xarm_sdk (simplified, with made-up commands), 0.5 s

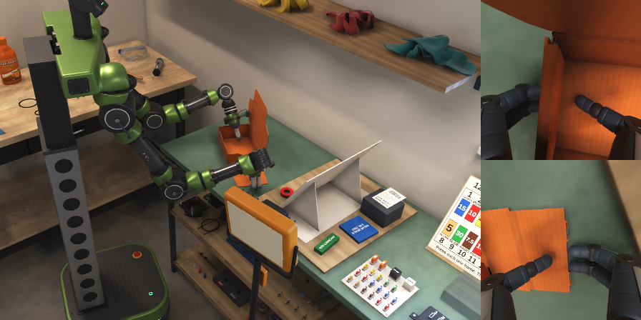R 603 -230 1, 8 16 -98, -17 -97 -17, 22, tips 0 -20 129, 12 19 130, -12 18 129. L 680 113 8, 26 7 -96, -15 -98 -11, 36, tips 0 28 130, 12 -26 130, -12 -26 131. Base. Camera -149 -1681 1315, 35 73 -59, 92 -40 5
right.set_servo_cartesian([603.1, -229.6, 1.4, -170.3, -2.9, -10.2])
right.set_gripper_position(146)
right.move_thumb(0.0, -20.0, 129.1)
right.move_index(11.5, 19.2, 129.9)
right.move_middle(-11.5, 18.4, 128.9)
left.set_servo_cartesian([679.9, 113.2, 8.1, -173.5, -14.5, -10.3])
left.set_gripper_position(246)
left.move_thumb(0.0, 27.9, 129.5)
left.move_index(11.5, -25.5, 130.4)
left.move_middle(-11.5, -25.9, 130.7)
base.move(0.0, 0.0, 0.0)

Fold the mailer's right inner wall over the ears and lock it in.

right.set_servo_cartesian([605.2, -218.7, 8.8, -170.1, -2.8, -10.2])
right.set_gripper_position(152)
right.move_thumb(0.0, -20.2, 128.9)
right.move_index(11.5, 19.5, 130.3)
right.move_middle(-11.5, 19.4, 131.9)
left.set_servo_cartesian([678.8, 111.7, -1.5, -172.9, -14.1, -10.6])
left.set_gripper_position(339)
left.move_thumb(0.0, 41.2, 134.2)
left.move_index(11.5, -26.5, 130.2)
left.move_middle(-11.5, -26.0, 130.8)
